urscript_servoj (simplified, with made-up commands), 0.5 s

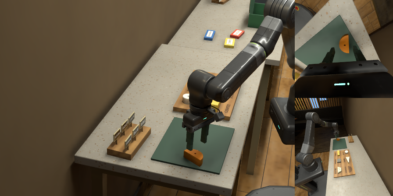R joints -43 50 64 0 66 91, 548 370 78, 0 0 -100, 74 67 0, 60. Torso joints 449. Base. Camera 757 1748 991, -2 -88 -48, -100 1 3
servoj([-0.7552, 0.8753, 1.1095, -0.0015, 1.1565, 1.5938])
rq_move(117)
set_torso([0.449])
set_base([0.000, 0.000, 0.0000])

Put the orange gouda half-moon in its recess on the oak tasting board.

servoj([-0.7553, 0.9330, 1.1390, -0.0016, 1.0702, 1.5940])
